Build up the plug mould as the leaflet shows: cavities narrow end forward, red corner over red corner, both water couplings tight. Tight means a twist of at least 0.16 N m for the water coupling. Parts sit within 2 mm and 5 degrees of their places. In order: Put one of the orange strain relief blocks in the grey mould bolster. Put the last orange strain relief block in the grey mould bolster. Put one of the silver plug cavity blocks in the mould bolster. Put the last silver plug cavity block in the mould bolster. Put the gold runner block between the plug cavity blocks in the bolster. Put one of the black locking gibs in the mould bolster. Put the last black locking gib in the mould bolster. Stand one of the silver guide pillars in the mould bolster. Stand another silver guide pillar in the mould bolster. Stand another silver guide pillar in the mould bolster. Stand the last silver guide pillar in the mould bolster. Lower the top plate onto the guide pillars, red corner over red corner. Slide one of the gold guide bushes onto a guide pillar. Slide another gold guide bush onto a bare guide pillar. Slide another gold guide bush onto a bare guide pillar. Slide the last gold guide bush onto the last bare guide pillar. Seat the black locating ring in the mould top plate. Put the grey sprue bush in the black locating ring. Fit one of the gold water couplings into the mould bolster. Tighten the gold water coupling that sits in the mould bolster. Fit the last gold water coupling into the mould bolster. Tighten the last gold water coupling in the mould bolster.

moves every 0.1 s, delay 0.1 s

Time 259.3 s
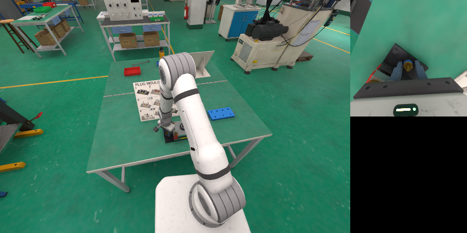C550 R487700376500600500413500550034e503556342

R500500500500442500500
R500500500500442500500
R500499500501442500500
R500500500501442500500
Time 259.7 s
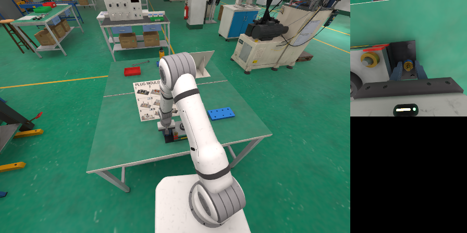C550 R487700376500600500405500470034e503556342

R500500500500442499500
R500500500500442499500
R500500500500442500500
R501500499500442500500
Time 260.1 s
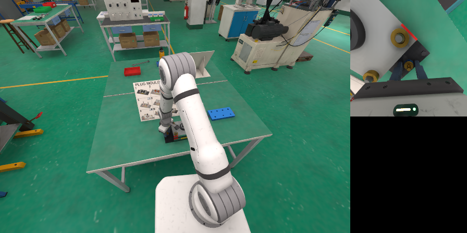C550 R487700376500600500459500409034e503556342

R501500500500442500500
R500499500500442500500
R500499500500442500500
R500500500501442500500
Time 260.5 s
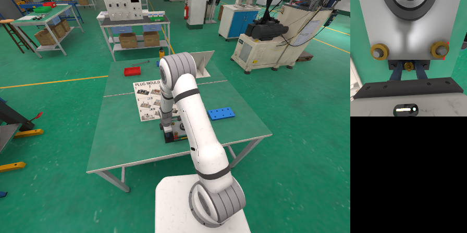C550 R487700376499600499539500408034e503556342

R500500500501442500500
R500500499500442499500
R500500499500442499500
R500500500500443500500
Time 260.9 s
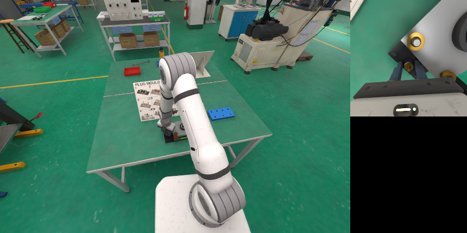C550 R487700376500600499595499468034e503556342

R500500500500455500500
R500499500500477500500
hold
hold
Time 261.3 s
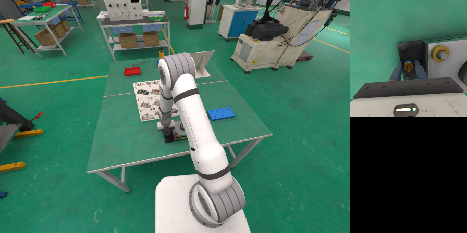C550 R487700376500600499598500518034e503556342

R501500500500500500500
R500500500500500500466
R500500500
hold
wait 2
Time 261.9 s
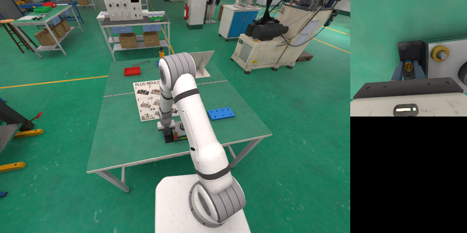C550 R487700376500600499598500518025e503556342

hold
R500500500500512500500
R500500500500534501500
R500500500500551501500
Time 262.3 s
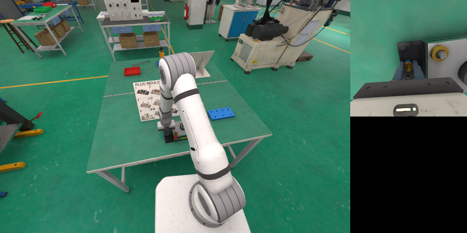C550 R487700376500600499599500513024e503556342

R499500500500557500500
R499500500500558500500
R499500500500558500500
R499500500500558500500
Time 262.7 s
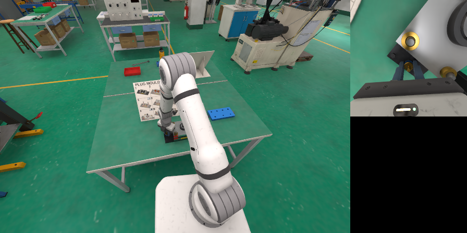C550 R487700376500600499580500440024e503556342

R499500500500558501500
R499500500500558501500
R499500501500558500500
R499500501500558500500
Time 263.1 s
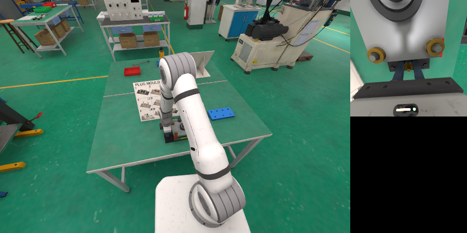C550 R487700376500600500509500400024e503556342

R499500501501558500500
R499500501501558500500
R499500501500558501500
R499500501500558501500
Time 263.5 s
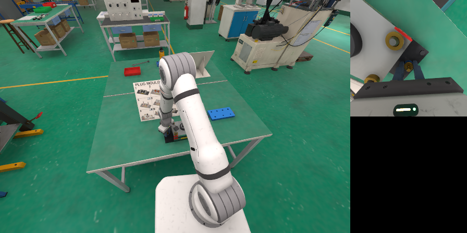C550 R487700376500600500433500426024e503556342

R499500501501558500500
R499500502501558500500
R499500502500558501500
R500500502500558501500
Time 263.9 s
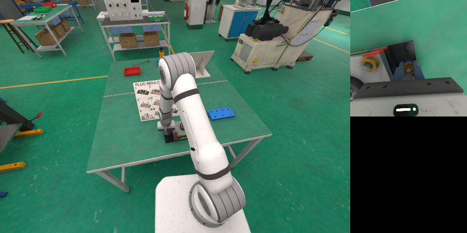C550 R487700376500600500400500500024e503556342

R500500502501558500500
R500500501501558500500
R500500501500558500500
R500500501500558500500
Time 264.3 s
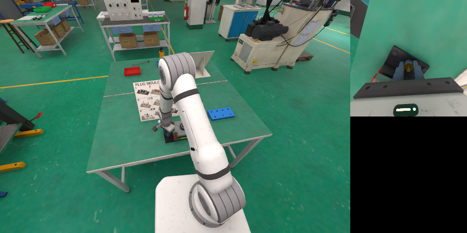C550 R487700376501600500433500574024e503556342

R500500501501557500500
R500500501501557500500
R500500501501558500500
R500500501501558500500
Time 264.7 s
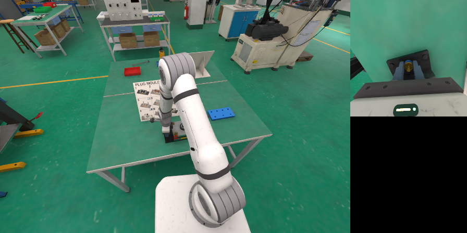C550 R487700376501600499509500600024e503556342

R500500501501558500500
R500500500501546500500
R500500500501523500500
R500500500500506500500
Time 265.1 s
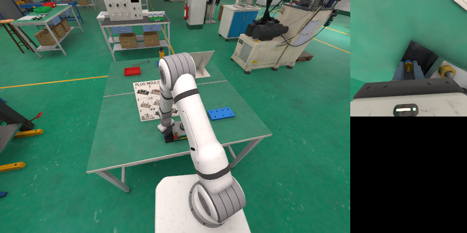C550 R487700376500600499576500565024e503556342

hold
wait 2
R500500500500500500510
hold
hold
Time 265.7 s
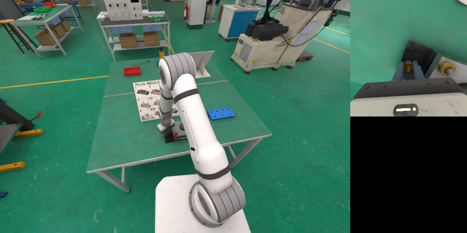C550 R487700376500600499580500561024e503556342

hold
R500500500500488500500
R500500500500466500500
R500500500500449500500
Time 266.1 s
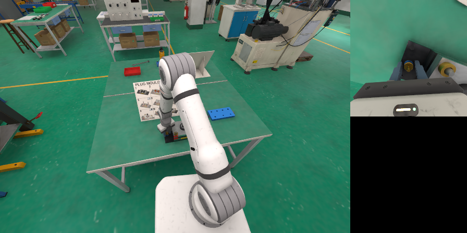C550 R487700376500600499576500565034e503556342

R500500500500443500500
R500500500500442500500
R500499500500442500500
R500499500500442500500
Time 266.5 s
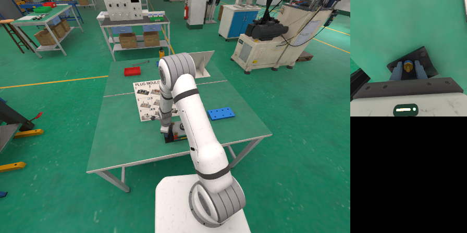C550 R487700376500600500509500600034e503556342

R500499500500442500500
R500500499500442500500
R500500500500442500500
R501500500500442500500
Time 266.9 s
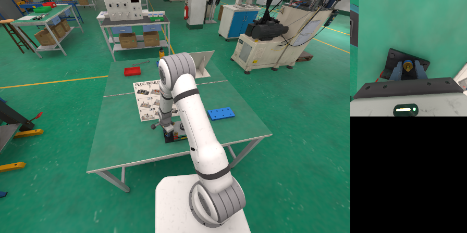C550 R487700376500600500432500574034e503556342

R501500500500442500500
R500500499500442500500
R500499500500442500500
R500499500500442500500
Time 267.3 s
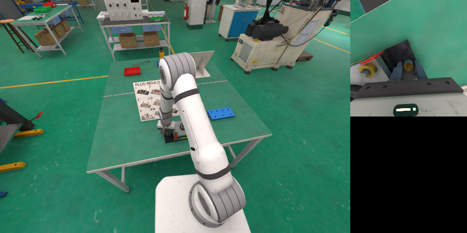C550 R487700376500600500400500499034e503556342

R500500500500442500500
R500500500501442500500
R500500500501443499500
R500499499500443499500
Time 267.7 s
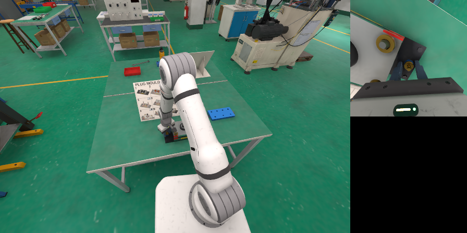C550 R487700376499600500433500425034e503556342

R500500499500442500500
R500500500500442500500
R500500500500442500500
R500499500500442500500
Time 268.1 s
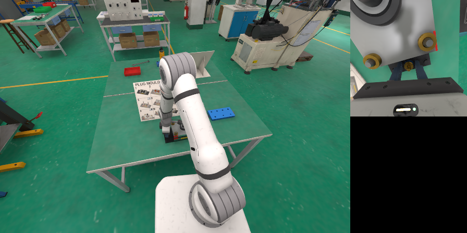C550 R487700376499600500510500400034e503556342

R500499500500442500500
R500499500501442500500
R500500500501442500500
R500500500500442499500
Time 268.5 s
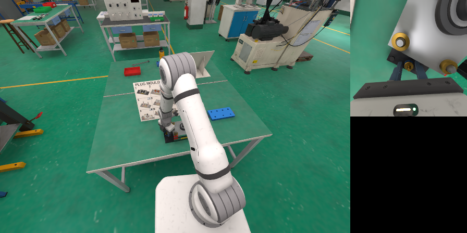C550 R487700376499600500580500440034e503556342

R500500500500442499500
R500500500500455500500
R500500500500477500500
hold
